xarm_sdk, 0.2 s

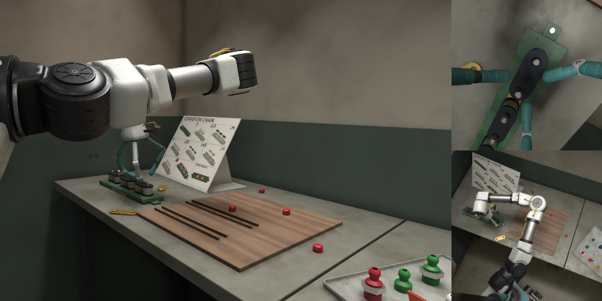R 469 -365 46, 2 -15 -99, -31 94 -15, 46, tips 0 -30 167, 25 15 168, -25 15 167. Base. Camera -530 -242 285, 92 -37 -13, -37 -93 2
arm.set_servo_cartesian([469.3, -364.9, 45.8, -171.2, -1.5, -161.9])
arm.set_gripper_position(225)
arm.move_thumb(0.0, -30.0, 167.2)
arm.move_index(24.9, 15.3, 167.6)
arm.move_middle(-25.4, 14.5, 167.3)
base.move(0.0, 0.0, 0.0)

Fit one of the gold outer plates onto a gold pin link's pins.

arm.set_servo_cartesian([499.3, -385.6, 58.5, -172.0, -0.9, -171.7])
arm.set_gripper_position(230)
arm.move_thumb(0.0, -30.1, 167.1)
arm.move_index(25.9, 15.8, 167.6)
arm.move_middle(-25.9, 15.1, 167.3)
base.move(0.0, -0.2, 0.0)
